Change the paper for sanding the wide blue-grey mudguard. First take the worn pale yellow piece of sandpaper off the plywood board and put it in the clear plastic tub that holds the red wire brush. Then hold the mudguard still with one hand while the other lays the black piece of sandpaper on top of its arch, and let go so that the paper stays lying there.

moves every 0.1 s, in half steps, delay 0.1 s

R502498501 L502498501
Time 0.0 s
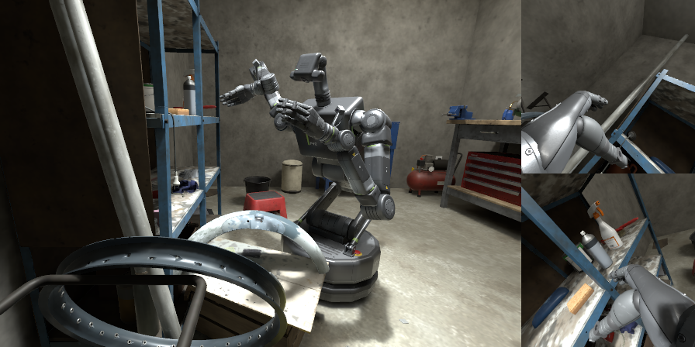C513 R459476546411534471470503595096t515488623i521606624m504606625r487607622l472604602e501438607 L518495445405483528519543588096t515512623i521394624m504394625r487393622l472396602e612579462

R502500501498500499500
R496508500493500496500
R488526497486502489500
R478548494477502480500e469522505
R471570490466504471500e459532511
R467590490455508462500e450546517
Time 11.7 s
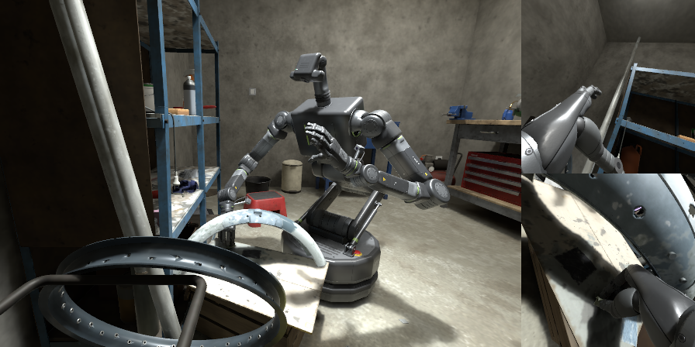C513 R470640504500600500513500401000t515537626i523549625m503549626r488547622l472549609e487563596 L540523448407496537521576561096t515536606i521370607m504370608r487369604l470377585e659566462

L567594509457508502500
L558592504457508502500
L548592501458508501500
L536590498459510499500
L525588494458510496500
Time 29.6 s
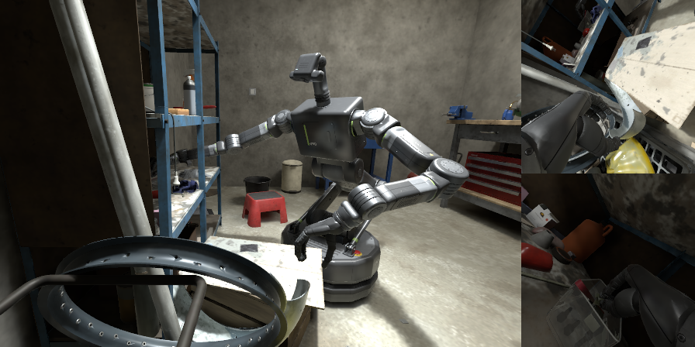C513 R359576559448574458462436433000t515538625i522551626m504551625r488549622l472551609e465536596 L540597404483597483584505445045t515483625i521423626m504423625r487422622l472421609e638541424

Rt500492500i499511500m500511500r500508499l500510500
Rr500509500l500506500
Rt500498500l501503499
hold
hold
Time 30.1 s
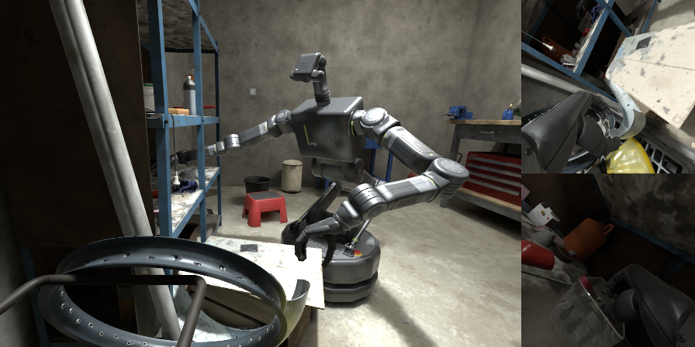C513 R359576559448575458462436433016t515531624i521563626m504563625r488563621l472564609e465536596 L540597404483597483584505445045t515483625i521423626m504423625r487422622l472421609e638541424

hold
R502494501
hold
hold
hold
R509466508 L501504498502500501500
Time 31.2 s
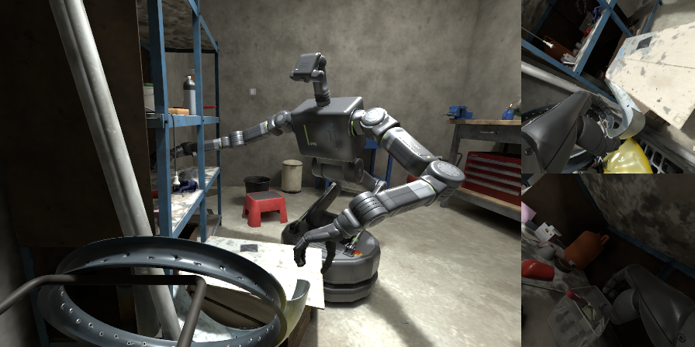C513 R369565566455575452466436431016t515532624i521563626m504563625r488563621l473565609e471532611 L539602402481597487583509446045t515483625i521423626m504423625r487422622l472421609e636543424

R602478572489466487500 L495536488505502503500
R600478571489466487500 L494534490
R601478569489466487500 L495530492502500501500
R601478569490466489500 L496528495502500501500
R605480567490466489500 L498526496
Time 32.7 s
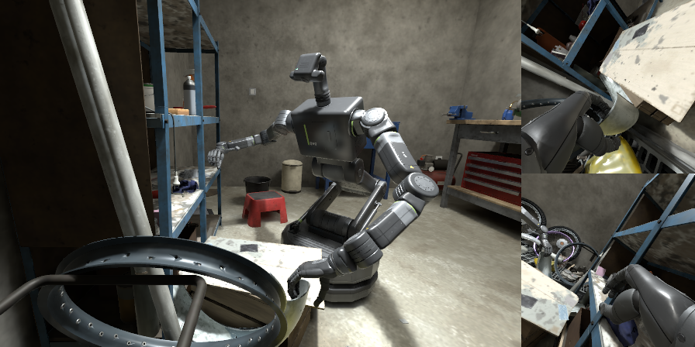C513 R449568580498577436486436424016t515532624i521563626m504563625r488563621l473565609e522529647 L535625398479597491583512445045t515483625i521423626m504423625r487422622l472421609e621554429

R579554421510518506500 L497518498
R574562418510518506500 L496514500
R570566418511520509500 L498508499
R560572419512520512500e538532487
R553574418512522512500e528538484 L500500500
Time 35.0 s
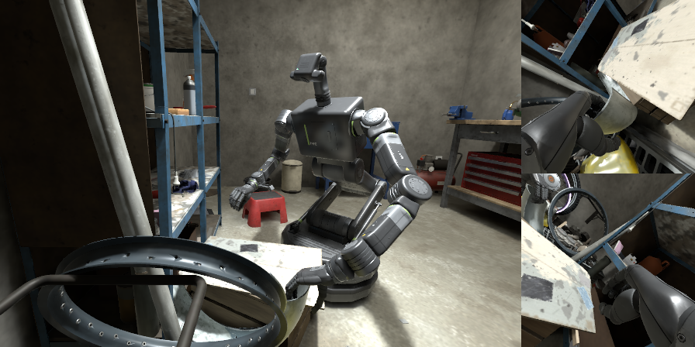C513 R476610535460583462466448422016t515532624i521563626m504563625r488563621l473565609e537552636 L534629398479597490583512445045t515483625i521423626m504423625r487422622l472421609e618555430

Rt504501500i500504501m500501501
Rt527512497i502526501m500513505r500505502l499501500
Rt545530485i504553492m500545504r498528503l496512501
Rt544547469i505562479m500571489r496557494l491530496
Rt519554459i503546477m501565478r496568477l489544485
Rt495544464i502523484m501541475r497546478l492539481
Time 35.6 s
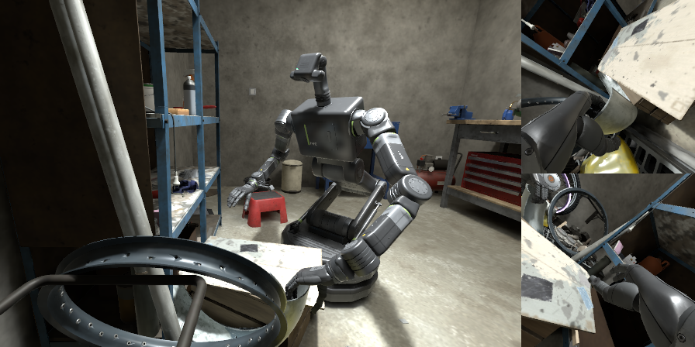C513 R476610535460583462466448422040t568569602i525624614m504624624r484609622l466587608e537552636 L534629398479597490583512445045t515483625i521423626m504423625r487422622l472421609e618555430

Ri501510492r499520485l496526482
Rt491508494i501507492m500508491r500506493l500511490
Rt495502500m500504496r500504495l500505494
R500498500r500504496
R501496491503500507500
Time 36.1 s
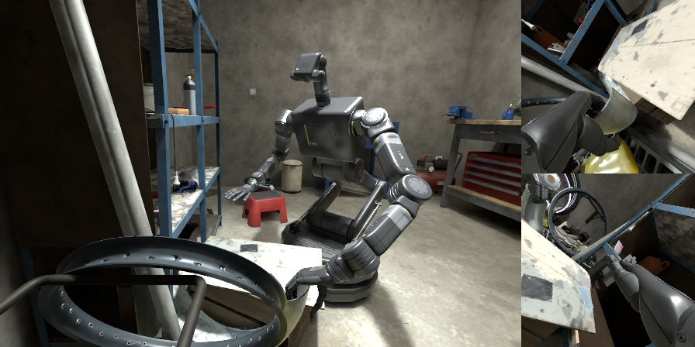C513 R476610535460583462466448422029t556603576i527641600m504653602r482644598l460622586e537552636 L534629398479597490583512445045t515483625i521423626m504423625r487422622l472421609e618555430

R501492475506500517500t500501499
R502488457512498530500
R504480446518498541500
R506472439524498549500e467536466
R510462436528500554500t501500500e469542458
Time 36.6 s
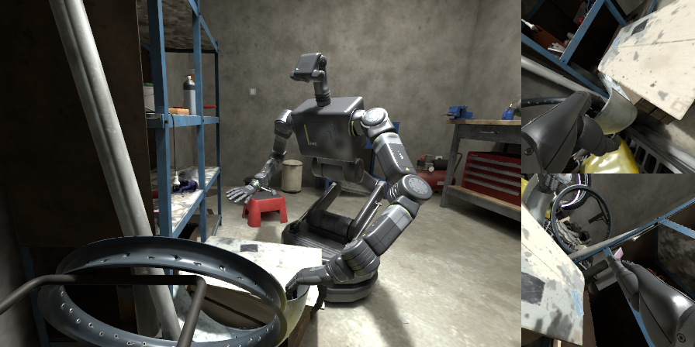C513 R476606525439574470481450415029t556604575i527641601m504653602r483645598l460623585e531558632 L534629398479597490583512445045t515483625i521423626m504423625r487422622l472421609e618555430

R515454439531500558500e462542454
R517448447534500557500t499500500e455536455 L502498501
R519446460536502554500t497501500e457532456
R519446472534504548500e460526458
R519454483530504539500t499501500e464520462
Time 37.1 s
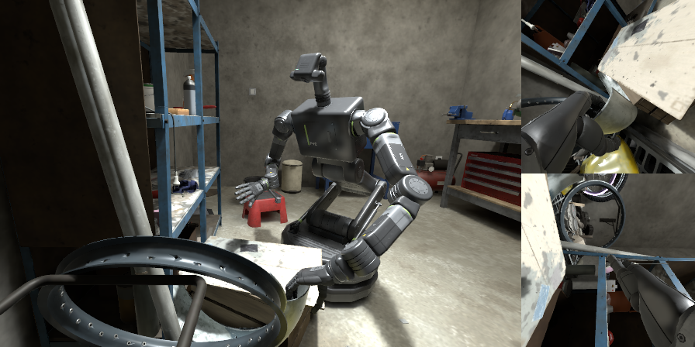C513 R479593514411544489498471404028t555604575i527641601m504653602r483645598l460623585e522566621 L534629398479597490583512445045t515483625i521423626m504423625r487422622l472421609e618556430

R515462490524504530500e471514471
R510474494518502520500e480510479
R505486499e490506489
Rt500500499e496502495
R502498501500500500500t499500500
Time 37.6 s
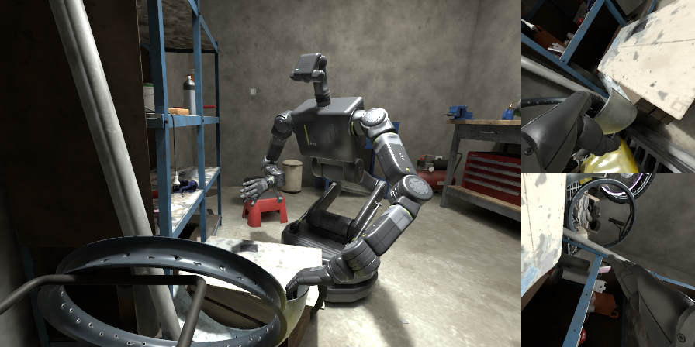C513 R481587513405531495500484401029t557604574i527641601m504653602r483645598l460623585e518569617 L534629398479597491583512445045t515483625i521423626m504423625r487422622l472421609e618556430

Rt499500500
Rt499500500
Rt499501500 Lt500497500i500503500m500503500r500503500l500504500
Rt501500500 Lt500495500i500505500m500505500r500505500l500506500
Rt501500500 Lt500495500i500505500m500505500r500505500l500506500
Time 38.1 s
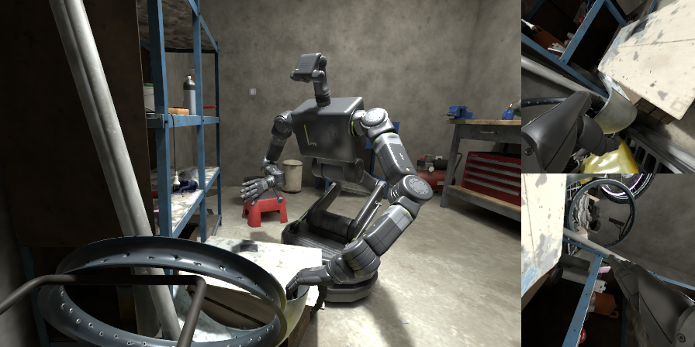C513 R481587513405531495500484401028t556604574i527641601m504653602r483645598l460623585e518569617 L534629398479597490583512445040t515481625i521426626m504426625r487425622l472424609e618556430

Lt500495500i500506500m500505500r500505500l500506500
Rt499500500 Lt500495500i500506500m500505500r500505500l500505500
Lt500495500i500506500m500505500r500505500l500505500
Lt500495500i500506500m500505500r500505500l500505500
Lt500494500i500506500m500505500r500505500l500505500
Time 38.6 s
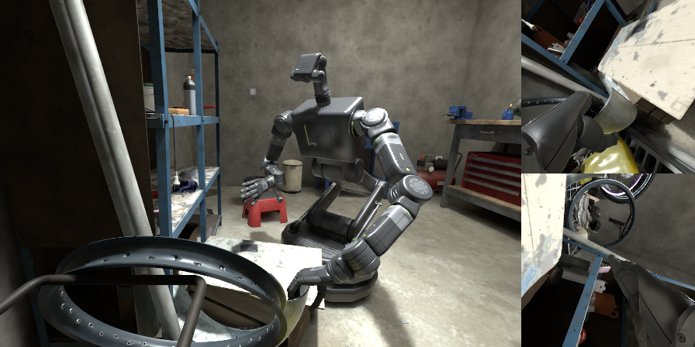C513 R481587513405531495500484401028t555604574i527641601m504653602r483645598l460623585e518569617 L534629398479597490583512445024t515473625i521435626m504434625r487433622l472433609e618556430

Lt500494500i500506500m500505500r500505500l500505500
Lt499495500i500506500m500505500r500505500l500499500
Lt499494500i500506500m500506500r500505500l500499500
Lt500494500i500506500m500506500r500505500
Lt500494500i500506500m500506500r500505500
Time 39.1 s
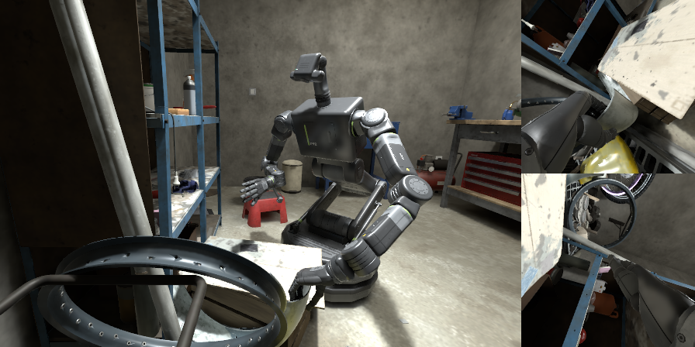C513 R481587513405531495500484401028t556604574i527641601m504653602r483645598l460623585e518569617 L534629398479597490583512445006t515464625i521444626m504443626r487441622l473434609e618556430

Lt500494500i500505500m500506500r500506500
Lt501491497i500505498m500502499r500508500
Lt502476490i499513494m501505497l500501500
Lt505463480i498519490m501508494r501506497l500502500
Lt505460476i498521489m501509494r502509496
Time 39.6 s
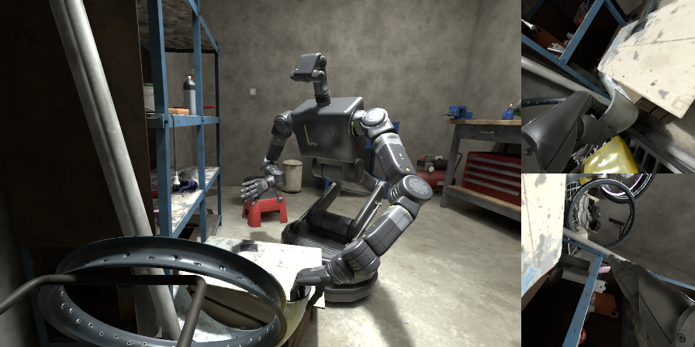C513 R481587513405531495500484401028t556604574i527641600m504653602r483645598l460623585e518569617 L534629398479597490583512445000t515462625i522448625m504447625r487446623l472435609e618556430

Lt505460477i497522489m500510495l500502500
Lr501507497
Lr501507496l500502500
Ll501502500
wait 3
Lm502509496r500506497l499502499
L499492502
hold
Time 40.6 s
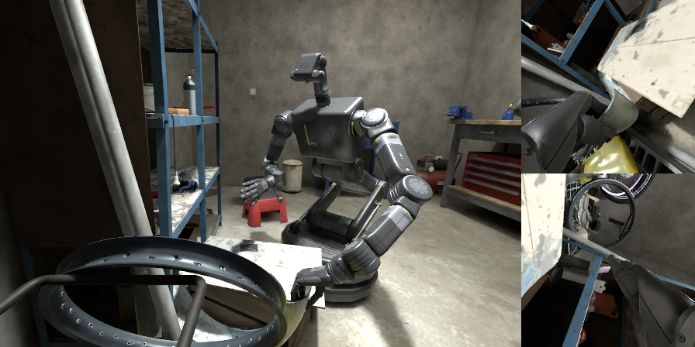C513 R481587513405531495500484401029t556604574i527641600m504653602r483645598l460623585e518569617 L534629398479597491582512445000t515462625i522448625m504448625r487447622l473437609e618556430

hold
hold
L498486503500498500500
L495478504501498498500
L495466504499496495500
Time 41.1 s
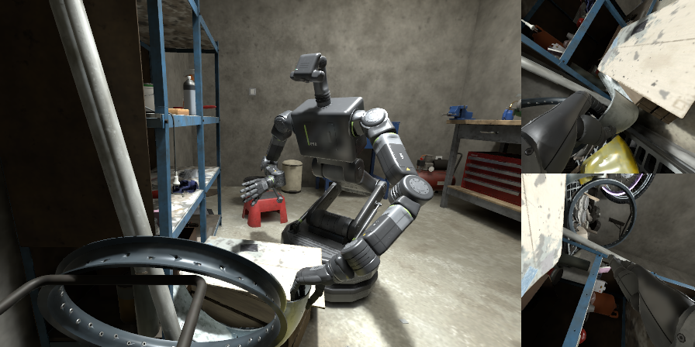C513 R481587513405531495500484401029t556604574i527641600m504653602r483645598l460623585e518569617 L533627398480598491583512445000t515462625i522448625m505448625r487447622l473437609e619555429

L493458503497496493500
L495450501495496492500
L495442501496496491500
L495440501497496489500
R499498502 L492440502497496489500
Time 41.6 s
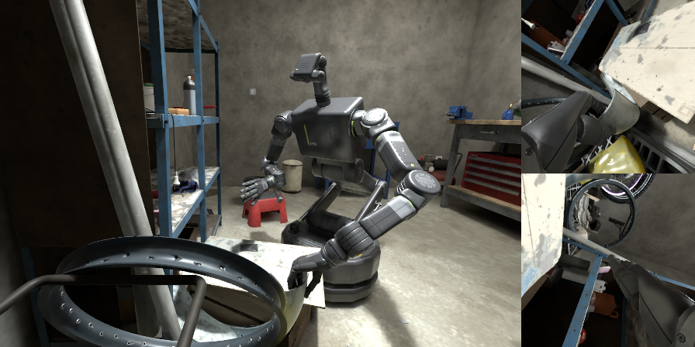C513 R481587513405531495500484401029t556604574i527641600m504653602r483645598l460623585e518569617 L532616398488598488584504446000t515462625i522448625m505447625r487446622l473436609e621549425

L492444502497498489500m500508495r502508496l500502500
L490444501497496489500
L491444499497496489500
L491444499499496490500
L488444500499498490500
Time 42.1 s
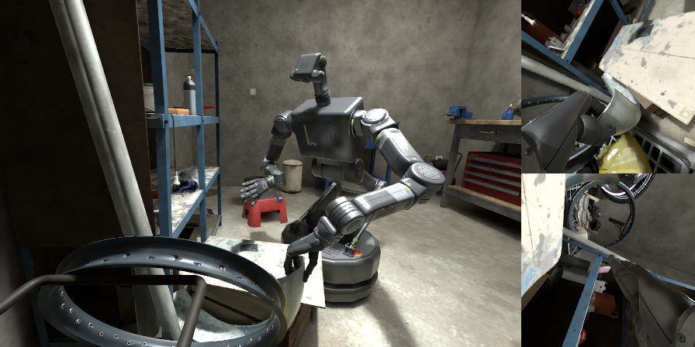C513 R481587513405531495500484401029t556604574i527641600m504653602r483645598l460623585e518568617 L530606398497599486585495448000t515462624i522448626m504447625r488446622l473435609e620544422

L488446500498498487500
L486448501498496487500
L488452497500496488500
L489460498500496493500
L491470499499498495500
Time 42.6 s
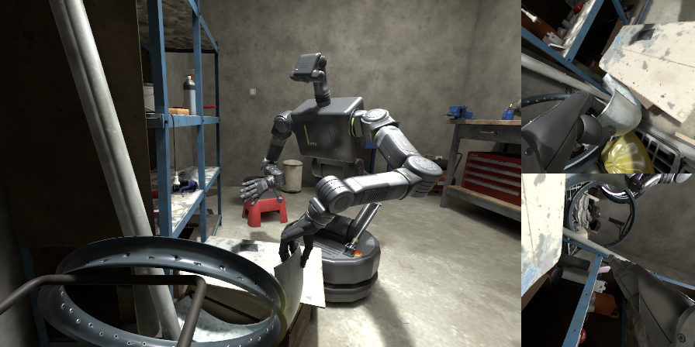C513 R481587513405531495500484401029t556604574i527641600m504653602r483645598l460623585e518568617 L528595398508599485585485449000t515462624i522448626m504447625r488446622l473435609e615539419

R502498501 L497480501499498497500
hold
L502492501
hold
hold
L496486502498498499500
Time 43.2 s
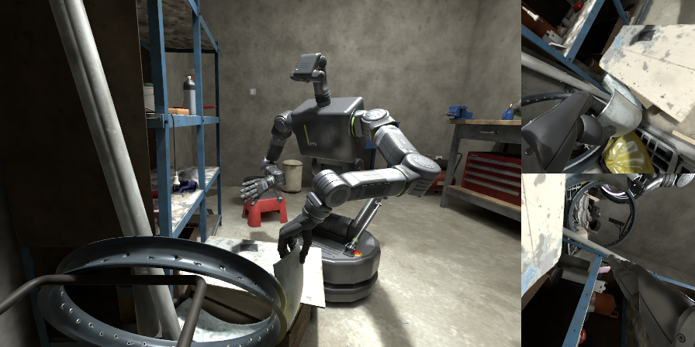C513 R481587513405531495500484401029t556604574i527641600m504653602r483645598l460623585e518568617 L527592397511598485585483449000t515462624i522448626m504447625r488446622l473435609e612537418

L491478504498498496500
L484464504495496492500
L481454505496494491500
L477446507495494488500
L474442508497492486500
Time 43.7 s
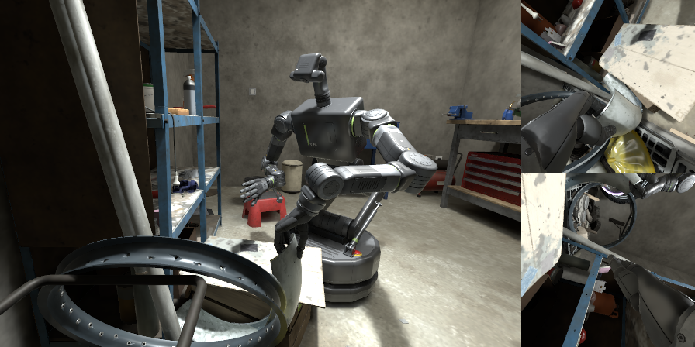C513 R481587513405531495500484401029t556604574i527641600m504653602r483645598l460623585e518568617 L524587398517597484584477451000t515461624i522448626m504447625r488446622l473435609e607533417

L470440512495492485500
L467442513495490485500
L462444517495490485500t506461479i497522489m501509496l498504499
L458446519495488485500
Ri500503497 L457446521493488484500
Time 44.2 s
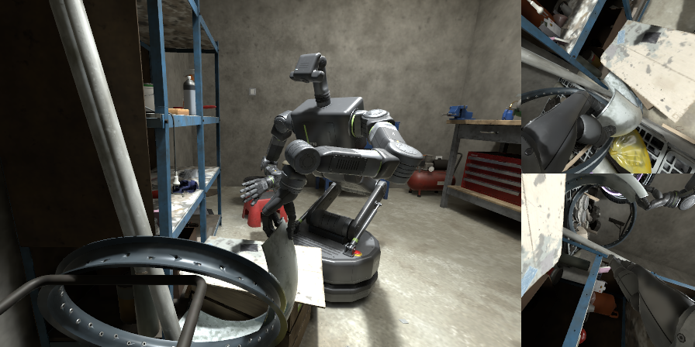C513 R481587513405531495500484401029t556604574i527641600m504653602r483645598l460623585e518568617 L517575401531593482583464458000t515461624i521448626m504447625r488446622l473435609e593526417

L460444520492488486500
L467444516494490487500
Ri500501498 L478444513494492490500
L489444507495496492500
Ri500499500 L500440504494498494500
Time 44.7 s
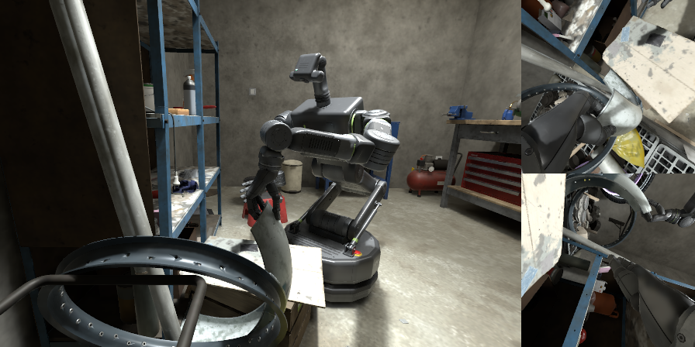C513 R481587513405531495500484401030t556604574i527644596m504653602r483645598l460623585e518568617 L509563404544588481581453465000t516460624i521446626m505446626r488446622l472436609e581517420

L509438501496498495500t506463479i498525487m500510494l500504500
Ri500500501 L513436501496500495500
L519440500496500495500
L521444501
L522454499
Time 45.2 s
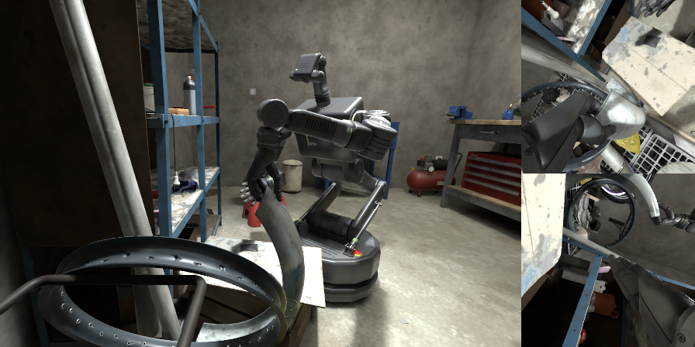C513 R481587513405531495500484401030t556604574i527644596m504653602r483645598l460623585e518568617 L512551404548585479578448466000t516460624i520446626m504446626r488447622l473437609e580512419

L516464500
L510476499t505464479l499503499
hold
hold
hold
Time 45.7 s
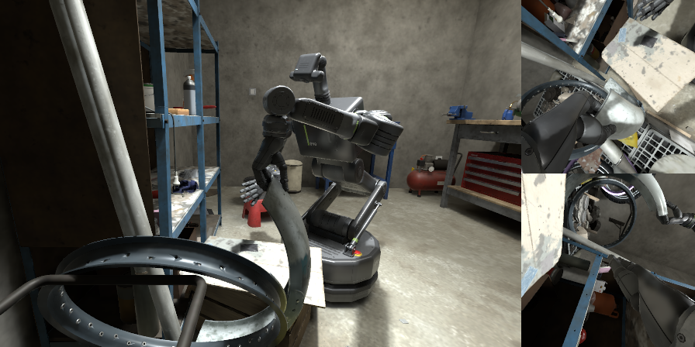C513 R481587513405531495500484401030t556604574i527644597m504653602r483645598l460623585e518568617 L515545404548585479578447466000t516460624i520445626m504446626r488447621l472438609e582509418

L501492503499502502500t504464480
hold
L501488505497504501500
L506478510497506501500
L510464515499510502500
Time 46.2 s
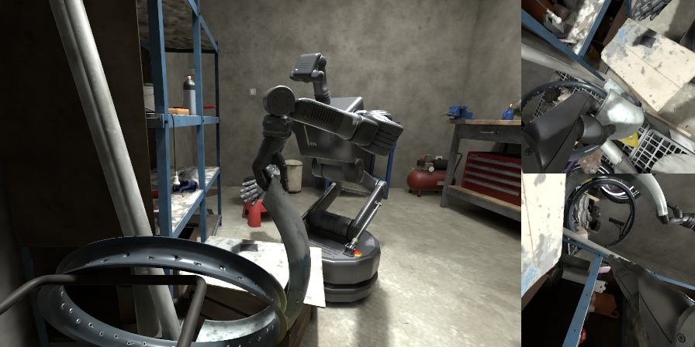C513 R481587513405531495500484401030t556604574i527644597m504653602r483645598l460623585e518568617 L515544404548585477577447465000t516459624i520445626m504446626r488448621l472438609e583509418

L517452519499512502500
L518442520500512500500e509470496
L517436519e512452495
L515428514t503465480i498527486m501511494l500502500e514438497
L515428509499494502500e515434498
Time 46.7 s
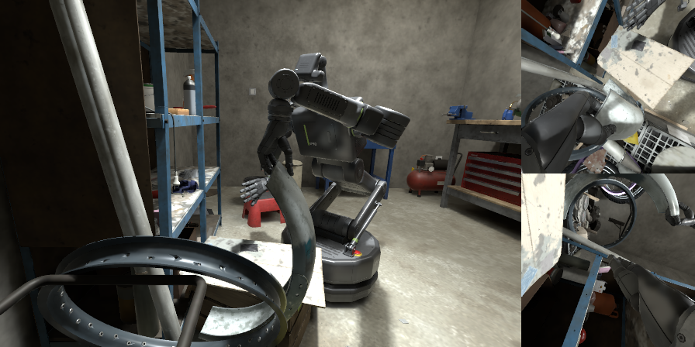C513 R481587513405531495500484401030t556604574i527644597m504653602r483645598l460623585e518568617 L519532408546585474574447459000t516460624i521445626m505446626r488448621l472439609e586501416

L513426505499490502500e513430501
L507424509499488502500e505432508
L500424512499490502500e497440512
L496424514499492502500e494436518
L498426520499494502500e490430520
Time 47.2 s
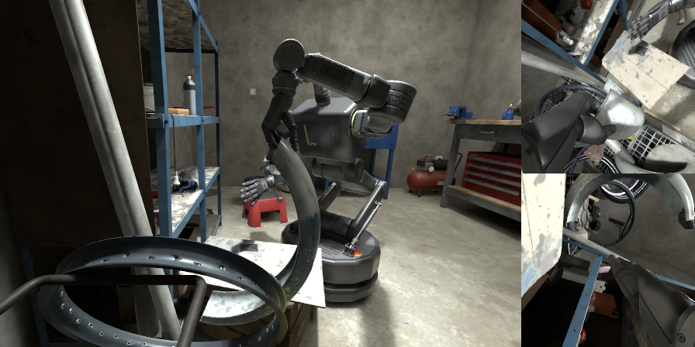C513 R481587513405531495500484401030t556604574i527644597m504653602r483645598l460623585e518568617 L521516410548585477577447465000t517460624i522445626m506446626r488448621l473439609e588485418

Re498500499 L499428525e496432523
L499428532t502465481i497527486r500505497l500503499e498440522
Re499502497 L500432535500502500500e495444525
L499438537500504500500e489448526
L497442536499506502500e488458523
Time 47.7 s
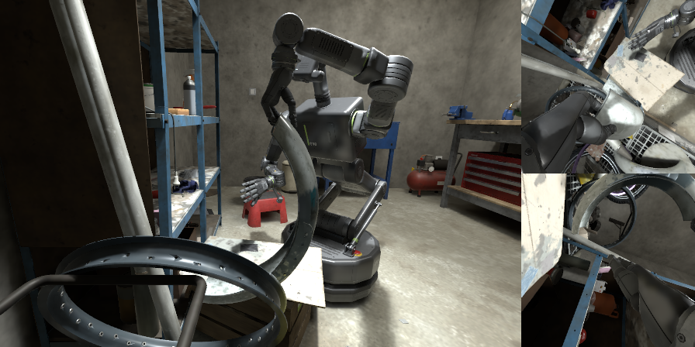C513 R481587513405531495500484401030t556604574i527644597m504653602r483645598l460623585e518568617 L520502416548585478577447465000t517460624i521445626m506446626r487448621l473440609e588473422

L499450532499508502500
L501462526
L500472519499504502500
L500482512499502502500
hold
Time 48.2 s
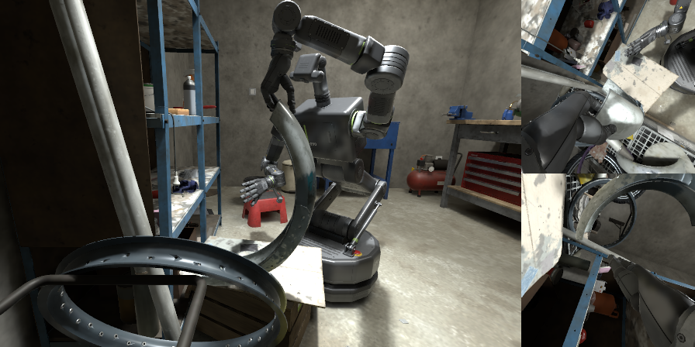C513 R481587513405531495500484401030t556604574i527644597m504653602r483645598l460623585e518569617 L520494422547585476576447462000t517460624i521445626m506446626r487448621l473440609e586466426

Lt501465481r501505498l501501500
hold
hold
hold
L503492502
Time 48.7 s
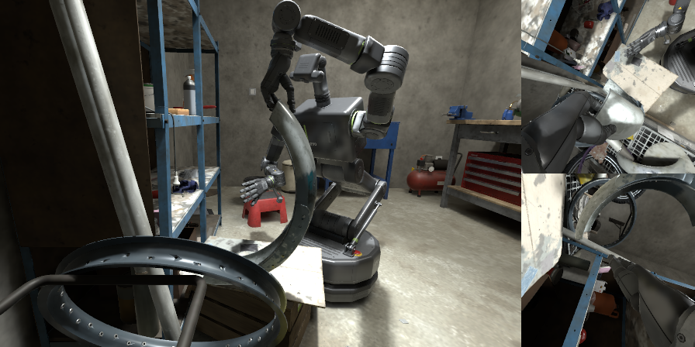C513 R481587513405531495500484401030t556604574i527644597m504653602r483645598l460623585e518569617 L520494422547585476576447462000t516460624i521445626m506446626r488448621l474439609e586466426

L503494502
hold
hold
hold
R509506505505492508500
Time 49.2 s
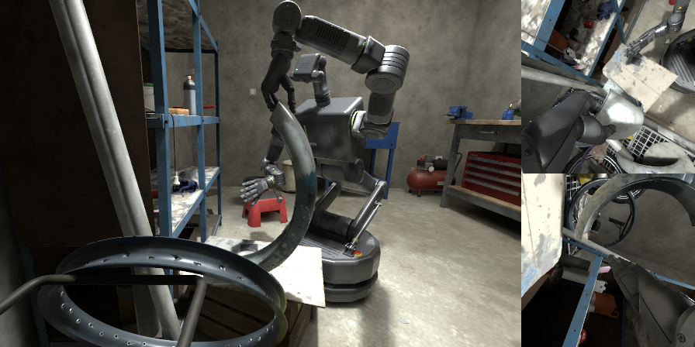C513 R481587513405531495500484401030t556604574i527644597m504653602r483645598l460623585e518569617 L520495422547585476576447462000t516460624i521445626m506446626r488448621l474439609e587466426

R516516507511484513500
R524526510517476519500
R524526510520472521500
R526528511522470522500
R526528511522470522500
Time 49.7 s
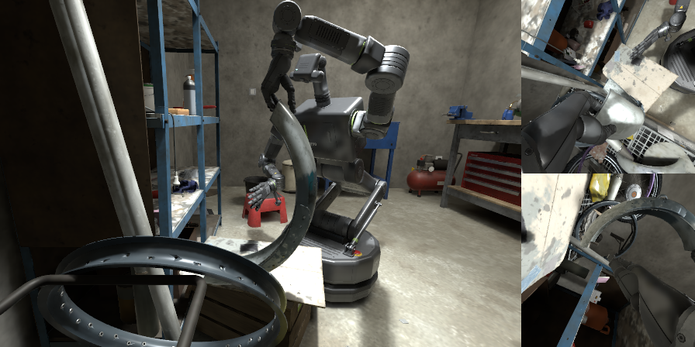C513 R486592514404518480520499402030t556604574i527644597m504653602r483645598l460623585e513563622 L520494422547585476576447462000t516460624i521445626m506446626r488448621l474439609e587466426

R526528511520470521500 Lt501466482i498528486l499502499
R526528511520470521500
R526528511520470521500
R526528511522470522500
R524526510522470522500e468478502
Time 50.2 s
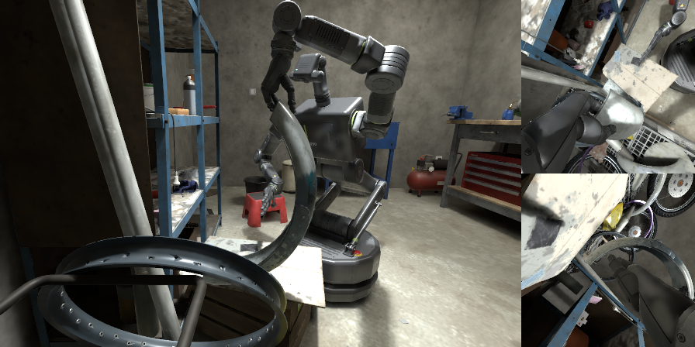C513 R493600516410507458543521412030t556604574i527644597m504653602r483645598l460623585e507557626 L520495422547585476576447462000t516460624i521445626m506446626r488448621l473439609e587466426

R524526510520470521500
R523526512520470521500
R524526510520470521500 L502492504
R524526510522470522500
R523526509522470522500
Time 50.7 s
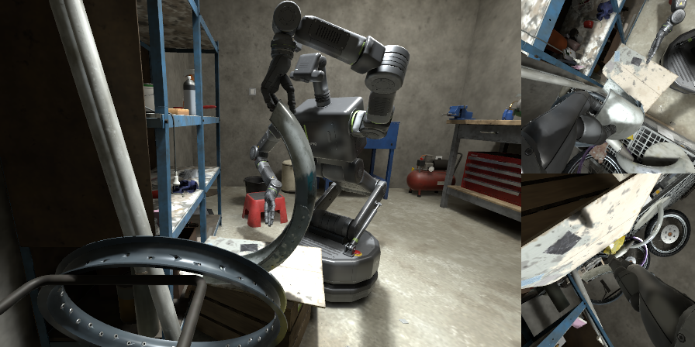C513 R499606517423500437557545431030t556604574i527644597m504653602r483645598l460623585e501552626 L520495422547585476576447462000t516460624i521445626m506446626r488448621l473439609e587466426

R523526509520470521500
R523526509520470521500
R524524510520470521500
R524524510522470522500
R523524509522470522500
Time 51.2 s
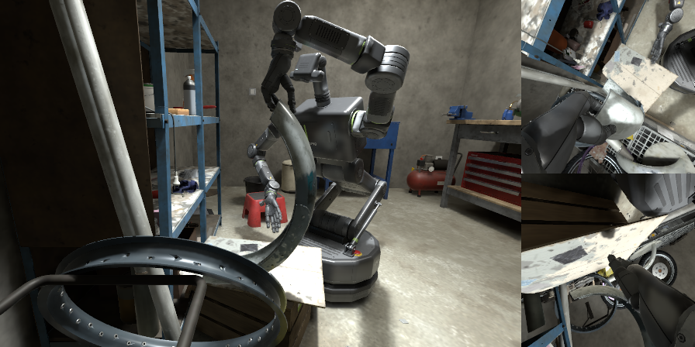C513 R505613519441500419561566456030t556604574i527644597m504653602r483645598l460623585e498550626 L520494422547585476576447462000t516460624i521445626m506446626r488448621l473439609e587466426

R523524509522470522500
R523524509520470521500 Lt500466482l500501500
R524526507520470521500
R525532505520470521500
R525538501520472521500
